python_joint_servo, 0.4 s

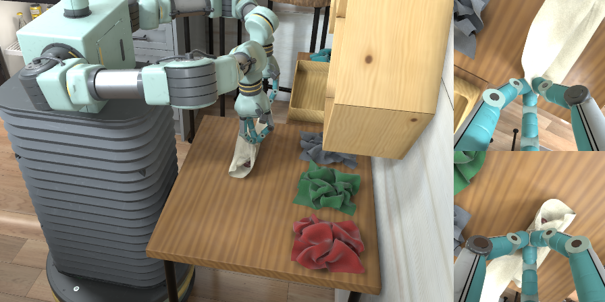R joints 104 13 -108 99 -112 87 61, 495 -11 114, 13 0 -99, -99 4 -13, 1, tips 0 -8 144, 8 4 143, -7 5 143. L joints 85 42 -81 110 -127 105 -86, 493 164 124, 10 -15 -98, -50 -86 8, 0, tips 0 12 148, 5 -2 148, -5 -2 149. Torso joints 261. Base. Camera 618 -999 846, -16 77 -62, 98 20 0
right.servo_j([1.811, 0.234, -1.881, 1.734, -1.953, 1.517, 1.073])
right.gripper.move(0.001)
right.move_thumb(0.000, -0.008, 0.144)
right.move_index(0.008, 0.004, 0.143)
right.move_middle(-0.007, 0.005, 0.143)
left.servo_j([1.486, 0.738, -1.408, 1.917, -2.211, 1.832, -1.498])
left.gripper.move(0.000)
left.move_thumb(0.000, 0.012, 0.148)
left.move_index(0.005, -0.002, 0.148)
left.move_middle(-0.005, -0.002, 0.149)
torso.move(0.261)
base.move(0.000, 0.000, 0.000)

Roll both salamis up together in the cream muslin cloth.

right.servo_j([1.827, 0.255, -1.890, 1.938, -2.075, 1.504, 1.261])
right.gripper.move(0.005)
right.move_thumb(0.000, 0.006, 0.135)
right.move_index(-0.011, -0.006, 0.129)
right.move_middle(0.011, -0.006, 0.129)
left.servo_j([1.473, 0.775, -1.417, 2.086, -2.289, 1.834, -1.369])
left.gripper.move(0.033)
left.move_thumb(0.000, -0.012, 0.133)
left.move_index(-0.026, 0.015, 0.123)
left.move_middle(0.027, 0.015, 0.122)
